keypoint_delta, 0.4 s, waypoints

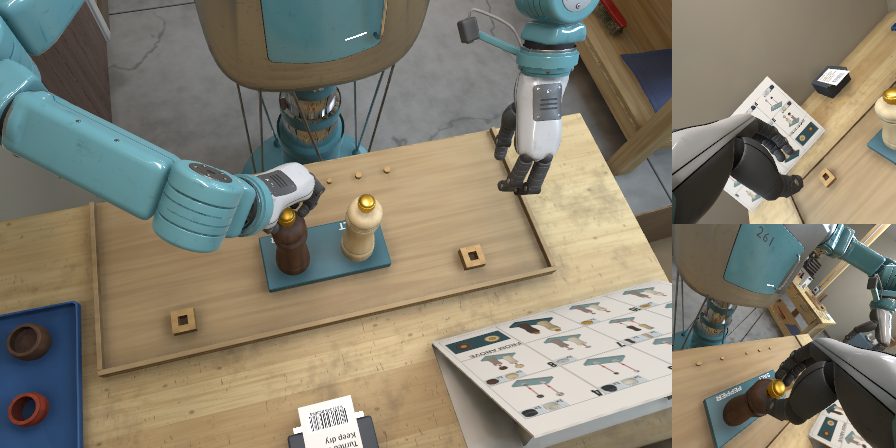R -44 612 285, 0 100 0, 74 0 67, 29, tips 15 25 124, 24 68 125, 7 69 125. L 249 571 342, 0 100 0, -13 0 99, 31, tips 15 -24 124, 24 -70 125, 7 -70 125. Base. Camera 819, 3 91 41, 100 -4 0

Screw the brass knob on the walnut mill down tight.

R502500501517500491482500506t500500500i500500500m500500500 L500500500499500505501500496t501500500i500500500m500500500 B500500500
